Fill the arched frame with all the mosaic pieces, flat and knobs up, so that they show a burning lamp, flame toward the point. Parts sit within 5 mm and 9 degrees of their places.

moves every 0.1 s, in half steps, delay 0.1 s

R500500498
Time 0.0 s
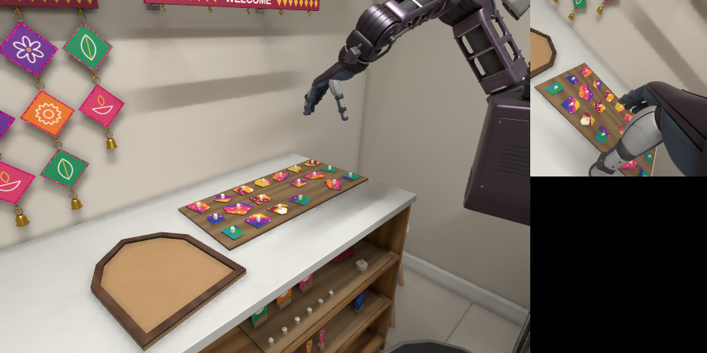C524 R532542430500600500425500566081t513490603i518589604m503590605r489590602l476588586e608484449

Rm500499500
Ri498500500m500484499r500491501l500498501
Ri496500500m500463488r500464495l502480506
Ri496500500m501453468r502447473l505455497
Ri497500500m502466463r502458456l506449473
Rr502481463l503469461
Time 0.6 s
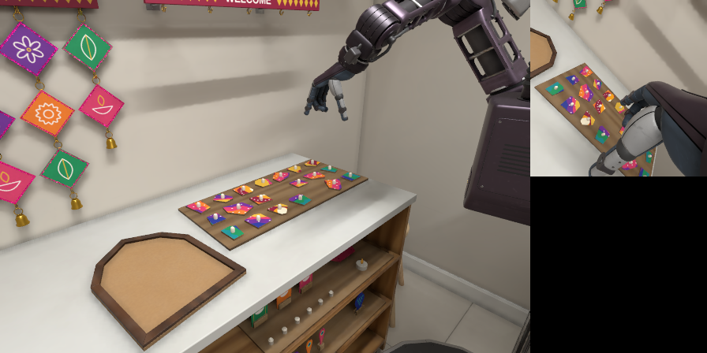C524 R532542430500600500425500566064t513490603i514589604m504544583r490542586l480552589e608484449

Rl502491469
Rm500499495l500500489
Rm500500496r500501496l501500496
Rr500500498 B502503504
B507511514
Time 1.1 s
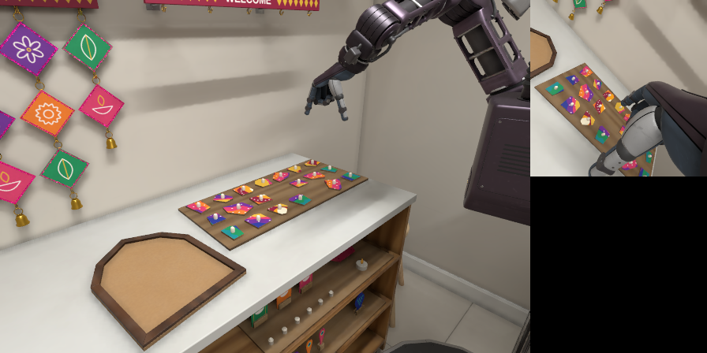C524 R532542430500600500425500566061t513489603i513589604m505537563r491533557l482532552e608484449

Rr500500499 B514522528
B520533542
B525543553
B528550562
R498500498 B530554567
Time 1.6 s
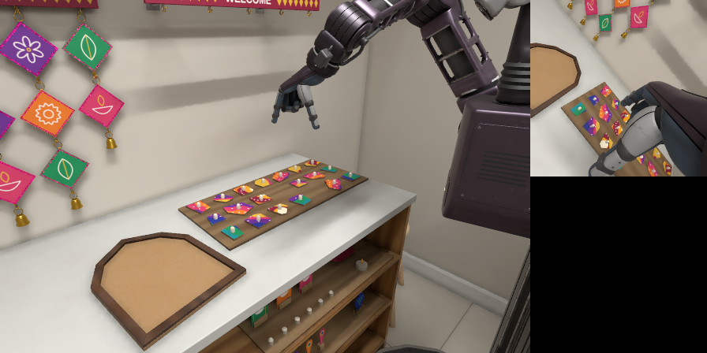C524 R509542409500600500416500555061t513489603i513589604m505537563r492533556l482532551e585484440

B531555569
B531554568
B528550563
B525544555
B521536545
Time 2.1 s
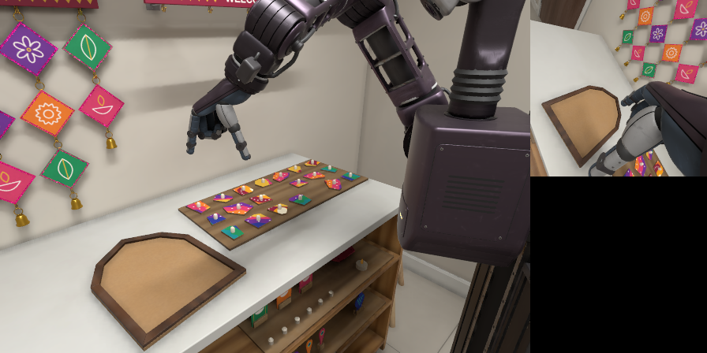C524 R476542365500600500405500532061t513489603i513589604m505537563r492533556l482532551e543484414

B515526533
B509515520
hold
hold
hold
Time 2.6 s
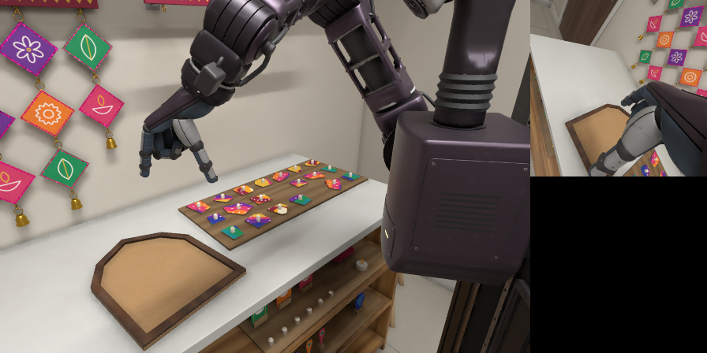C524 R468542348500600500403500524061t513489603i513589604m505537563r492533556l482532551e527484400

hold
hold
hold
hold
hold
hold
